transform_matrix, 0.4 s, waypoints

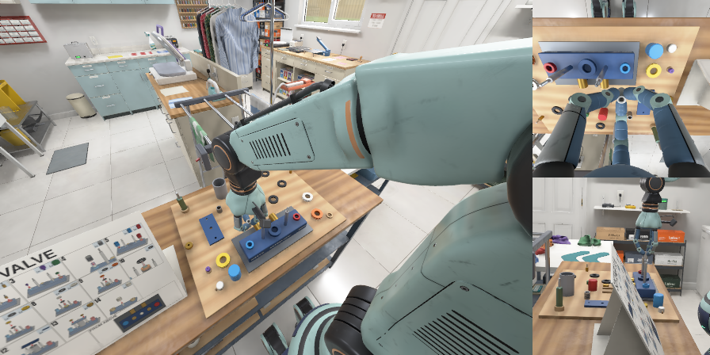R 301 56 194, 1 -1 -100, 50 86 -1, 8, tips 0 -11 146, 11 6 146, -10 6 146. Base. Camera 42 165 634, 60 -39 -69, -55 -84 0
matrix: -0.864 0.504 0.010 0.301 0.504 0.864 -0.012 0.056 -0.015 -0.006 -1.000 0.194; gripper: 0.008; thumb: 0.000 -0.011 0.146; index: 0.011 0.006 0.146; middle: -0.010 0.006 0.146
base: 0.000 0.000 0.000

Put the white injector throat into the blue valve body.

matrix: -0.864 0.504 0.002 0.298 0.504 0.864 -0.004 0.066 -0.003 -0.002 -1.000 0.115; gripper: 0.000; thumb: 0.000 0.001 0.139; index: -0.006 -0.003 0.135; middle: 0.006 -0.003 0.135
